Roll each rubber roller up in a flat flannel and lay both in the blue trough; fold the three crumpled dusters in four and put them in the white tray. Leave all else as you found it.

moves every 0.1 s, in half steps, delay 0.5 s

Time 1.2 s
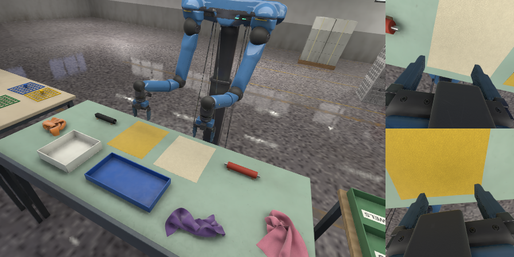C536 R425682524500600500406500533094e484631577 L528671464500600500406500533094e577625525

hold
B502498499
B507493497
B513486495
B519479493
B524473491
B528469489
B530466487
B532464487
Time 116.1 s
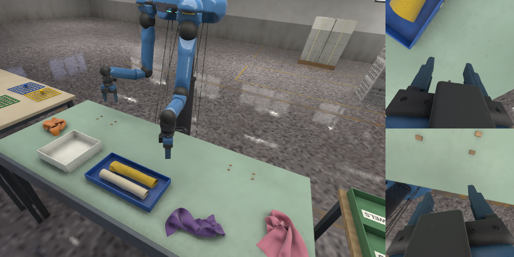C536 R354679567500600499400500498071e415634622 L482679437500600500485500599060e491627514

B511476540
B508482530
B505488520
B502494509
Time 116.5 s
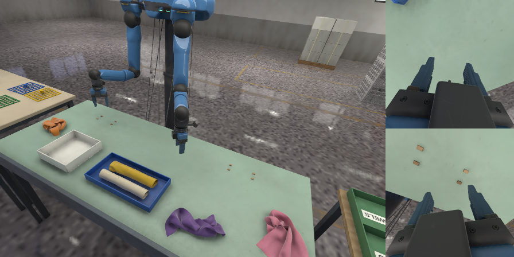C536 R345679549500600499403500478071e392634615 L497679448500600500464500593060e490627526

hold
hold
hold
hold
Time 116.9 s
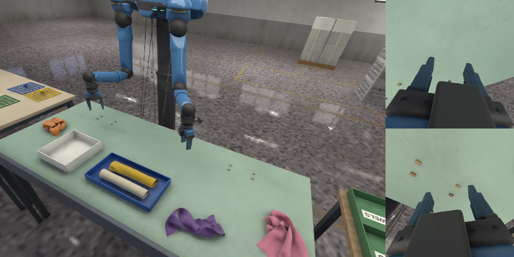C536 R341680539500600499406500467071e380634609 L504679456500600500454500589060e488627533

hold
R473496496498514501500 L475496512500498500497
R449490491494530502497 L453494524500496500500
R441488492492534502500 L444494529500496500500
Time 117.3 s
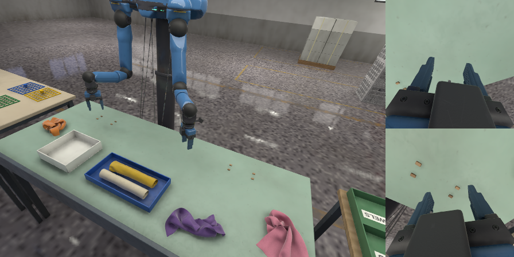C536 R341679538500600499406500466071e378634608 L505679456500600500453500588060e487627534

R441490492494534502500 L444494529500496500500
R440490490494534502497 L445496531
R440490490492532502500 L446496528501496502493
R441490492492532501500 L447494526501496502500
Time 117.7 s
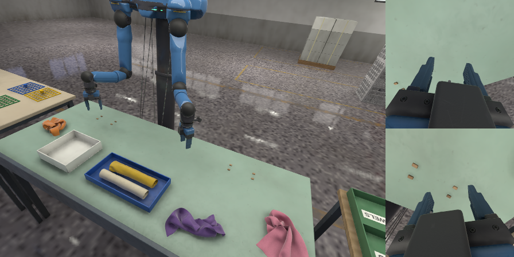C536 R339679538500600499405499470071e377634607 L503679457500600500453500588060e486627535

R440488490494534500497 L446494528500496500500
R443488491494534500500 L446494528500496500500
R443488491492534501500 L446494528500496500495
R440490490492532501500 L446494528501496502500
